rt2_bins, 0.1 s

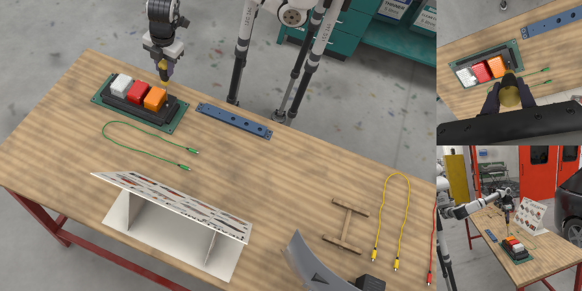R 587 -362 242, 0 0 -100, 30 95 0, 31. Base. Camera 1334 -111 1106, -52 -4 -86, -20 98 8

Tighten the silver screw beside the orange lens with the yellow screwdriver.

0 128 128 124 128 128 128 205 128 128 128
